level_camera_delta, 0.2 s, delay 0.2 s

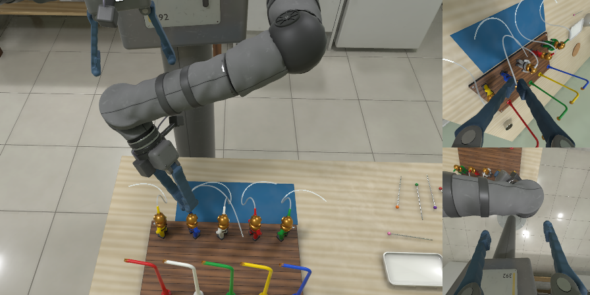R -166 464 558, 0 100 0, -97 0 -22, 124. L -75 728 403, 44 82 -36, 65 -57 -51, 4. Camera 1646, 0 80 61, 100 0 0

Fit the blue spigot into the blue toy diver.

L501504496500500500497
